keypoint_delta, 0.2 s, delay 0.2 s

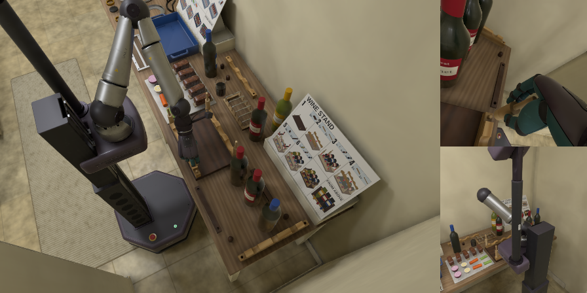R -125 1065 537, 0 100 0, 21 0 -98, 16, tips 15 29 124, 23 61 125, 6 60 125, -10 43 56, -22 41 51. Base. Camera 1255, -2 87 49, 100 2 0

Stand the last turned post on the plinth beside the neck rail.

R495543499503500486496500515t501514496i499493498m500493497r500500500l500500500 B500500500
